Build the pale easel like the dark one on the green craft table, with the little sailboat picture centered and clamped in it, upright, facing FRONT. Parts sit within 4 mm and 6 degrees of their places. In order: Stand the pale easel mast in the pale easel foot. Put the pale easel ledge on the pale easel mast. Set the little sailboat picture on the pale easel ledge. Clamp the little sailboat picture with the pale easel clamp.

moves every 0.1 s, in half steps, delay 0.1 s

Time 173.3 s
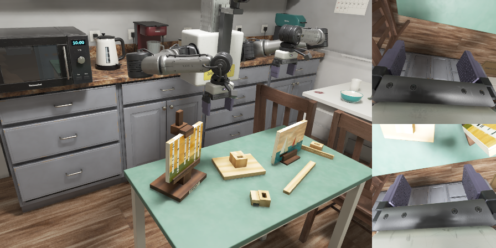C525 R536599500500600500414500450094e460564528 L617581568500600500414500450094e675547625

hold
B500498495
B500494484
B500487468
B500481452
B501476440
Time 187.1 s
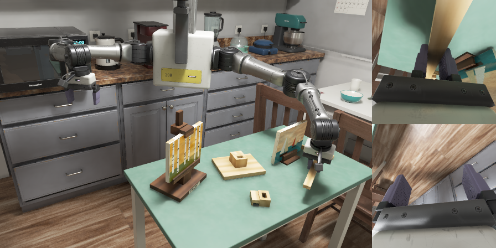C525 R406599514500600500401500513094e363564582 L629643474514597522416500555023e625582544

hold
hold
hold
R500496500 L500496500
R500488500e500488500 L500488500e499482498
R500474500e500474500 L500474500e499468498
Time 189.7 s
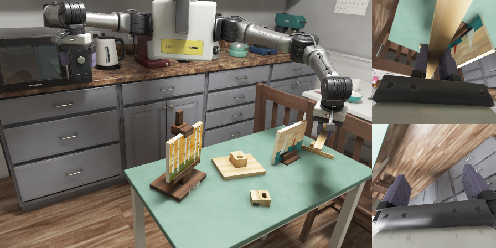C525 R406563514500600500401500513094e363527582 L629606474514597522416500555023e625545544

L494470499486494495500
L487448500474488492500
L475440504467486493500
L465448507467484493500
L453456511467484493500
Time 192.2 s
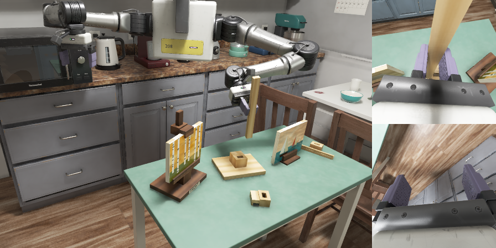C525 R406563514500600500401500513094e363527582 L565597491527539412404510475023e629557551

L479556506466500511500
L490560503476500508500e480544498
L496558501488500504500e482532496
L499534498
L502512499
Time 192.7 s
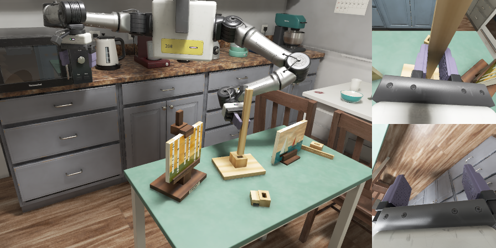C525 R406563514500600500401500513094e363527582 L562611492525524406403499474023e624567550

hold
hold
hold
L500502500502500499500
L502506499504500499500
L502510499
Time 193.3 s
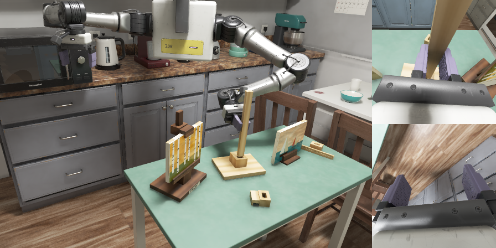C525 R406563514500600500401500513094e363527582 L562611491525526407403500474023e624567550

L500510500
L498510501
L500512500
L500514500
L500512500
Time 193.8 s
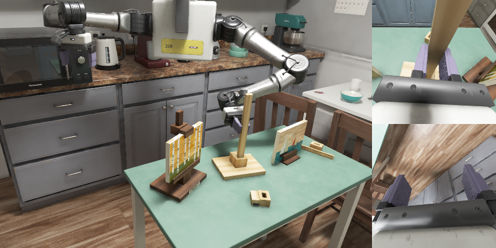C525 R406563514500600500401500513094e363527582 L562614491525526407403500474023e623569550

L500512500
L500512500
L500512500
L500510500
L500510500
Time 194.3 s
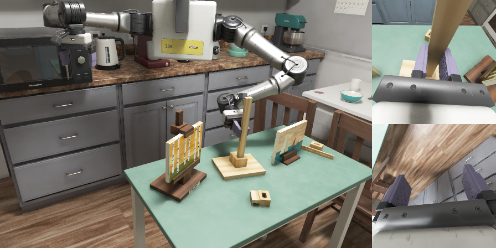C525 R406563514500600500401500513094e363527582 L562618491525526407403500474023e623570550

L500512500
L500512500
L500512500
L500512500
L500512500e496500495
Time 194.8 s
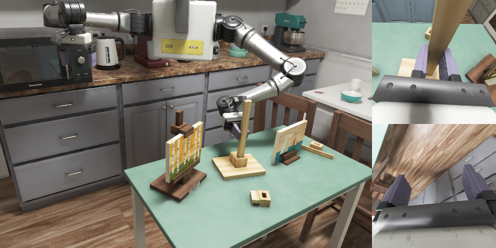C525 R406563514500600500401500513094e363527582 L562621491525526407403500474023e622572550

L500512500
L500508500
hold
hold
L500502500500500500517
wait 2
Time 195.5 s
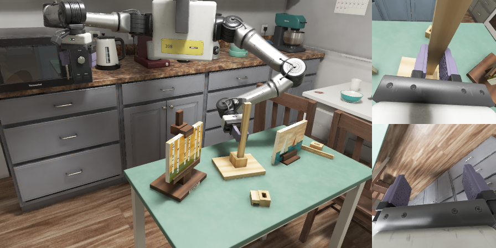C525 R406563514500600500401500513094e363527582 L562622491525526407403500474023e621572550

hold
hold
hold
L497498515
L489496544
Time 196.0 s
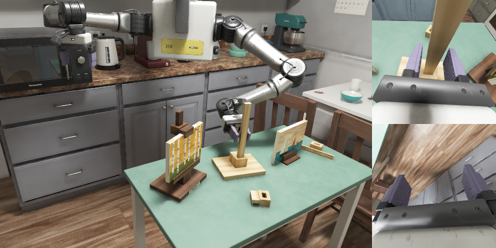C525 R406563514500600500401500513094e363527582 L561622493525526407404500474040e621573550

L498496570505498504500
L526500579517496512500e537490535
L557504573525492519540e557470547
L577508567529490521540e570458560
L586510562529488521540e575452573
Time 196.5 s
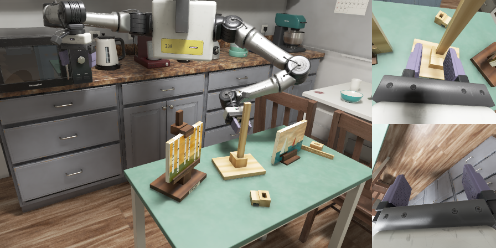C525 R406563514500600500401500513094e363527582 L570623511526543413405493469044e632569560

L588510561529488521540e571444579
L590510557529486521536e566436581
L590510554530486519500
L590510554530486519500
L590512554530484519500
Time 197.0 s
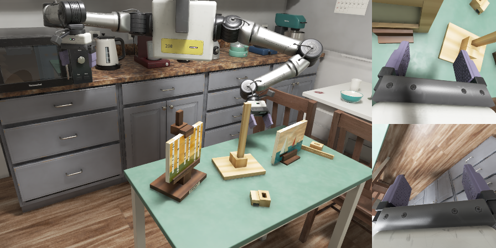C525 R406563514500600500401500513094e363527582 L596626527524570433413486453089e648553582

L592512553531484517500
L593512551531484517500
L593512551531482517500
L592514550529480515500
L592516550531482514500
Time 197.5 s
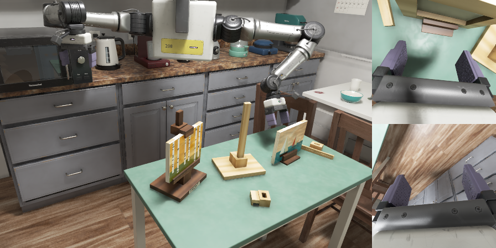C525 R406563514500600500401500513094e363527582 L620629541521589459424489436089e654537603

L592516547531482514500
L593520544530480512500e501474537
L589530540531480511500e500490520
L574540523525484509500
L551550503514492505500
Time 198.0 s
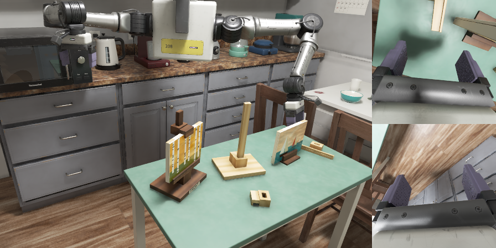C525 R406563514500600500401500513094e363527582 L640635550516597484435498424089e655532611

L531558488506498501500
L522560480
L518546484
L508522491
L503506498
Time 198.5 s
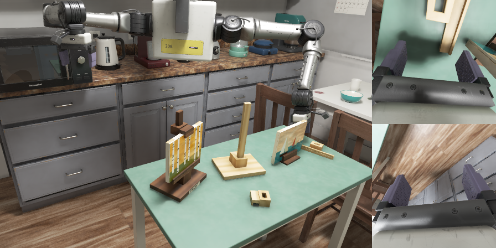C525 R406563514500600500401500513094e363527582 L646648547516598486435500424089e654538602

R500500500 L500500500
hold
hold
L509518493
L516538485
L518544484
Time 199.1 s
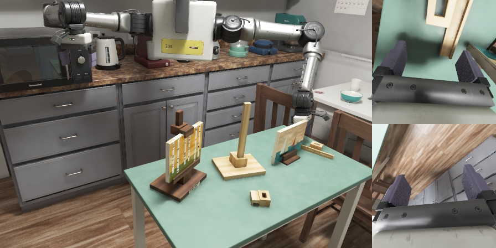C525 R406563514500600500401500513094e363527582 L649653545516598486435500424089e654541599

L515538486
L511526491
L506514495
hold
L501502502
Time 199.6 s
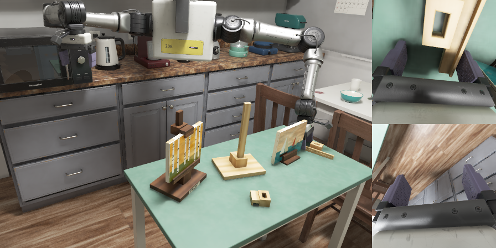C525 R406563514500600500401500513094e363527582 L651657543516598486435500424089e653545595

L500502500500498500460
L500500500500498500460
L500500500500500500460
L500500500
L500500500500500500460
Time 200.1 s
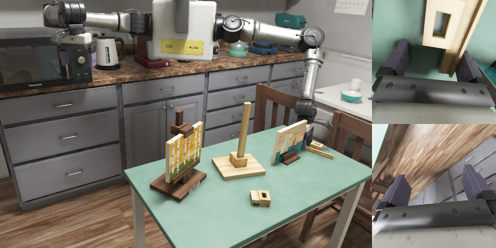C525 R406563514500600500401500513094e363527582 L651657543516598486436500424075e653545595

L500500500500500500460
L500500500500500500460
L501500502500500500460
L500500500500500500466
hold
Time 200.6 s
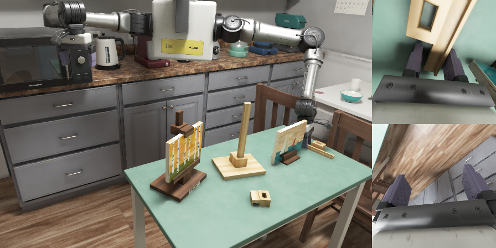C525 R406563514500600500401500513094e363527582 L651657543516598486436500424031e653545595

L500500500
hold
hold
hold
L499474518
L496446534501502502500
